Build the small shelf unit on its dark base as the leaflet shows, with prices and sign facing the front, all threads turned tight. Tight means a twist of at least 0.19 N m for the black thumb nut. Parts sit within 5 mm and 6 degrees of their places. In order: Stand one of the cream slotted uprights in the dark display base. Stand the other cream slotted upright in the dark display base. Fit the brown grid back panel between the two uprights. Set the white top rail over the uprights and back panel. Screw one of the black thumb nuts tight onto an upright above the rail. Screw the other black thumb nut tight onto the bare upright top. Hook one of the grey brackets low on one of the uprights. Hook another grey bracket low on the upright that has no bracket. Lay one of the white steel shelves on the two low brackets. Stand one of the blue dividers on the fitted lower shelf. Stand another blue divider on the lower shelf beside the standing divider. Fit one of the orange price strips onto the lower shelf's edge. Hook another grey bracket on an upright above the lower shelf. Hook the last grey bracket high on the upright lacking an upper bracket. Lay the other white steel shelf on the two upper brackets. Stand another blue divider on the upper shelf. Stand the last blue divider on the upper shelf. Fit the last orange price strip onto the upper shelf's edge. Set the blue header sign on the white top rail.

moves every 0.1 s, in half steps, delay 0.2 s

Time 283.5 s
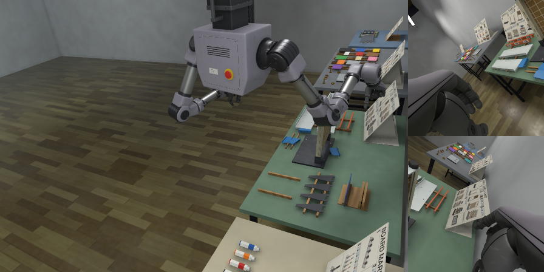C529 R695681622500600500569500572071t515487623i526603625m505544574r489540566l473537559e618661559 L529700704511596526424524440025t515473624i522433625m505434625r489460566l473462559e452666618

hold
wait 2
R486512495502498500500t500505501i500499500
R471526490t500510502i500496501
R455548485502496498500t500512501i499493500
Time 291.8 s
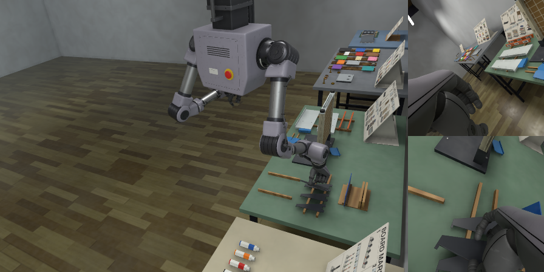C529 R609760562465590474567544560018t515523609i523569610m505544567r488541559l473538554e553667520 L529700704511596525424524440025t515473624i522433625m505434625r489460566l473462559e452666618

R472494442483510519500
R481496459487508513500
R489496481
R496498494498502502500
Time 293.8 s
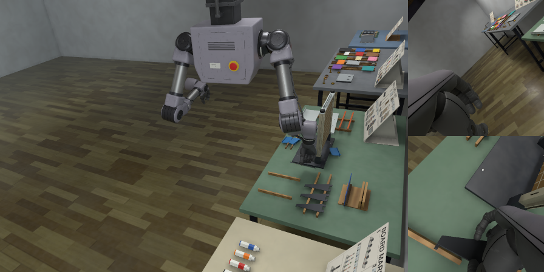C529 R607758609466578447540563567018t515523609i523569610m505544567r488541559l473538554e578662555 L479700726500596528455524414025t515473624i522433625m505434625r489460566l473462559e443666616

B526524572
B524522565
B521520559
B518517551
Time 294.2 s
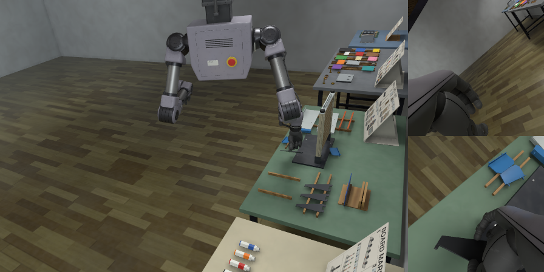C529 R600758643478578441525563574018t515523609i523569610m505544567r488541559l473538554e584662584 L449700729494596527475525406025t515473624i522433625m505434625r489460566l473462559e438666614

B515513540
B511509528
B506505517
hold
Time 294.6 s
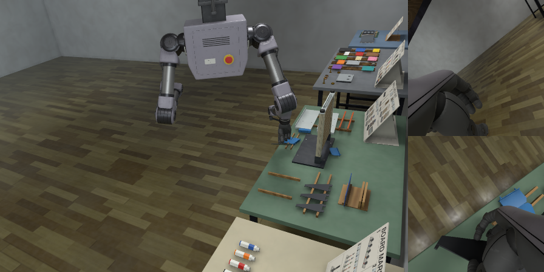C529 R592758664487578439514563577018t515523609i523569610m505544567r488541559l473538554e584662605 L430700727490596526488524404025t515473624i522433625m505434625r489460566l473462559e435666611

hold
hold
hold
hold
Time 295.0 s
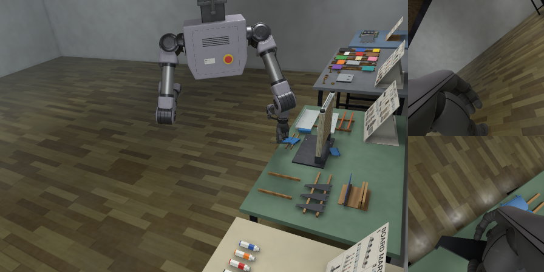C529 R591758666488578439512563577018t515523609i523569610m505544567r488541559l473538554e584662609 L428700726489596525490524404025t515473624i522433625m505434625r489460566l473462559e435666611

hold
R509498493494502502500
R517494485488504501500
R527492480482508503500
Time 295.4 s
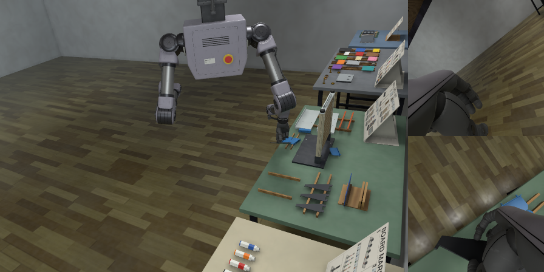C529 R591758666488578438512563577018t515523609i523569610m505544567r488541559l473538554e584662609 L428700727489596525490524404025t515473624i522433625m505434625r489460566l473462559e435666611

R532492474476510504500
R536490470472512506500
R538488469469512508500t502504498m500500501r500500501l500500501
R538488469469512508500
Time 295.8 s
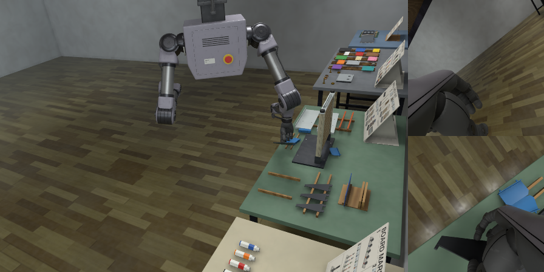C529 R596756660482567428515574566018t515523609i523569610m505544567r488541559l473538554e590661611 L428700727489596525490524404025t515473624i522433625m505434625r489460566l473462559e435666611

R536488470469512508500
R532488472467514508500
R534486472467514508500
R532486472469514508500
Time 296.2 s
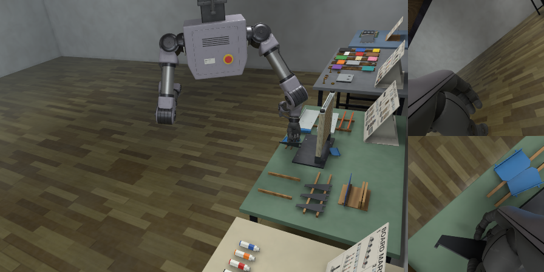C529 R603753653471548417515588546018t516523608i523569610m505544568r488541560l473538555e599660617 L428700726489596525490524404025t515473624i522433625m505434625r489460566l473462559e435666611

R532484472469512508500
R532484472467514508500
R532482474469514508500t500503499
R528482476472514506500
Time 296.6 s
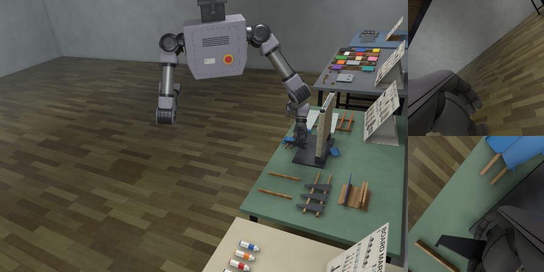C529 R610749647460526412513596523018t516523608i523569610m505544568r488541560l473538555e605660624 L428700726489596525490524404025t515473624i522433625m505434625r489460566l473462559e435666611

R526484478474510506500
R519488481480508505500
R515490487486506503500
hold
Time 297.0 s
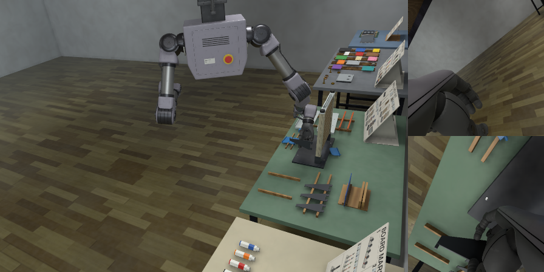C529 R615745642451506413509600502018t515523608i523569610m505544568r488541560l473538555e607661632 L428700727489596525490524404025t515473624i522433625m505434625r489460566l473462559e435666611

hold
R500500500
hold
hold
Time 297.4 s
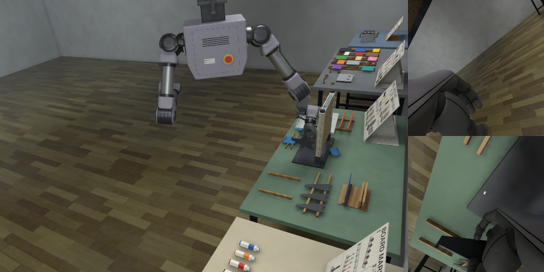C529 R616744641449502414508600497018t515523608i523569610m505544568r488541560l473538555e608661635 L428700727489596525490524404025t515473624i522433625m505434625r489460566l473462559e435666611

hold
hold
hold
R502500498
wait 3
R494502506506500502500 L499508486496500500500
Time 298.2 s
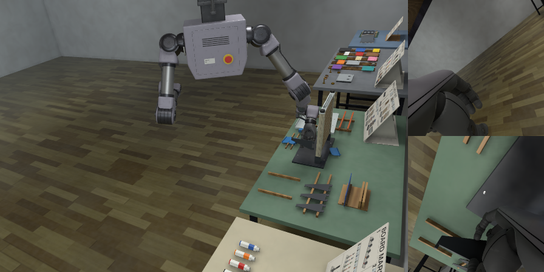C529 R617744640449502414508600497018t515523608i523569610m505544568r488541560l473538555e608661634 L428700727489596525490524404025t515473624i522433625m505434625r489460566l473462559e435666611

R487504509514500507500 L500518468492500499500
R479506513521500512500 L500530448488500499500
R473506516527500514500 L502538436484500499500
R465508520531500516500 L503540432482500501500
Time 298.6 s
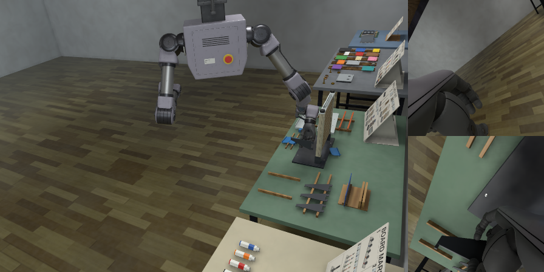C529 R615744641449504414506600502018t515523608i523569610m505544568r488541560l473538555e608660633 L427701723489597523490522403025t515473624i522433625m505434625r489460566l473462559e435665609

R458508521533500516500 L503538434482500501500
R456506521535500516500 L500534442484500499500
R459502517535500516500 L499524458490500499500
R461500517537500517500 L499512480494500500500
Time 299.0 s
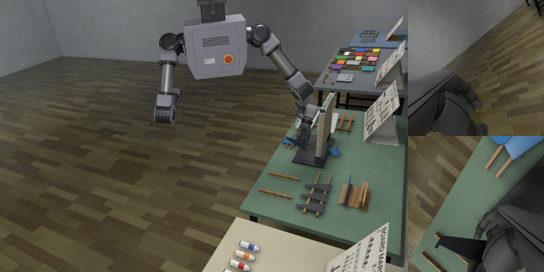C529 R608746646449517416495597523018t515523608i523569610m505544568r488541560l473538555e610657628 L428710709489599511490510401025t515473624i522433625m505434625r489460566l473462559e435660600

R463498517537500517500 L502504494
R465494516535502516500
R463492513535502514500
R463492513535500512500
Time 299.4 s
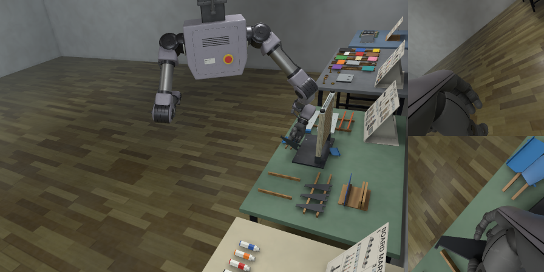C529 R600747650446532422484587547018t515523608i523569610m505544568r488541560l473538555e613653621 L428713703490599506490505401025t515473624i522433625m505434625r489460566l473462559e435657597

R457492517537500515500
R446492520537502515500
R438492524537502513500 L500500500
R424494529535502512500
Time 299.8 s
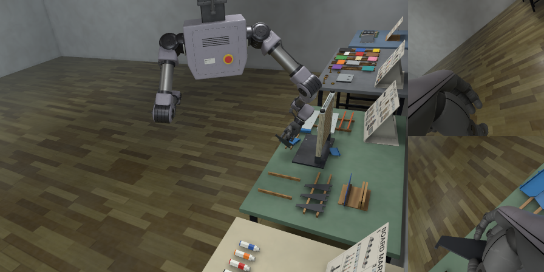C529 R591746653442546432475569568018t515523608i523569610m505544568r488541560l473538555e615648615 L428713703490599506490505401025t515473624i522433625m505434625r489460566l473462559e435657597

R413496534533502512500
R405496541531504514500
R403494545529504512500
R406492548525504512500
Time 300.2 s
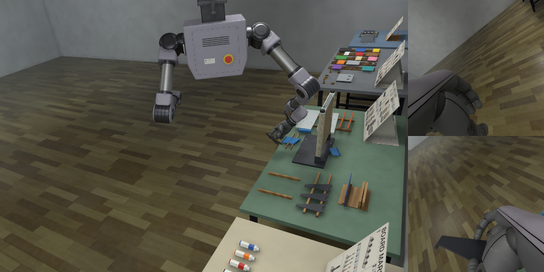C529 R576745660437556446471547583018t515523608i523569610m505544568r488541560l473538555e610649610 L428713703490599506490505401025t515473624i522433625m505434625r489460566l473462559e435657597

R415490544519504509500
R435492536514502507500
R452492527512502505500
R477496512t500502500
